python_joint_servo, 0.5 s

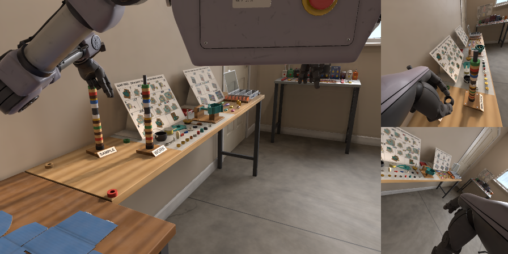R joints -39 132 134 18 -36 119, 464 -290 305, 0 0 -100, 100 0 0, 96, tips 15 -12 123, 26 105 124, 5 106 125, -16 106 122, -40 102 103. L joints 8 54 111 57 -70 37, 517 425 274, 3 -37 -93, -98 -18 4, 8, tips 15 -30 124, 22 -61 126, 5 -44 66, -12 -42 58, -27 -39 53. Torso joints 518. Base. Camera -470 116 445, 95 1 -30, 0 -100 -2
right.servo_j([-0.684, 2.309, 2.339, 0.307, -0.626, 2.072])
right.gripper.move(0.096)
right.move_thumb(0.015, -0.012, 0.123)
right.move_index(0.026, 0.105, 0.124)
right.move_middle(0.005, 0.106, 0.125)
right.move_ring(-0.016, 0.106, 0.122)
right.move_little(-0.040, 0.102, 0.103)
left.servo_j([0.135, 0.937, 1.944, 0.997, -1.220, 0.640])
left.gripper.move(0.008)
left.move_thumb(0.015, -0.030, 0.124)
left.move_index(0.022, -0.061, 0.126)
left.move_middle(0.005, -0.044, 0.066)
left.move_ring(-0.012, -0.042, 0.058)
left.move_little(-0.027, -0.039, 0.053)
torso.move(0.518)
base.move(0.000, 0.000, 0.000)

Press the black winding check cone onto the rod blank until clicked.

right.servo_j([-0.683, 2.307, 2.339, 0.307, -0.625, 2.070])
left.servo_j([0.543, 0.515, 1.881, 0.705, -1.679, 0.562])
left.gripper.move(0.000)
left.move_thumb(0.016, -0.036, 0.123)
left.move_index(0.021, -0.056, 0.124)
left.move_middle(0.005, -0.044, 0.068)
left.move_ring(-0.011, -0.041, 0.060)
left.move_little(-0.027, -0.038, 0.055)
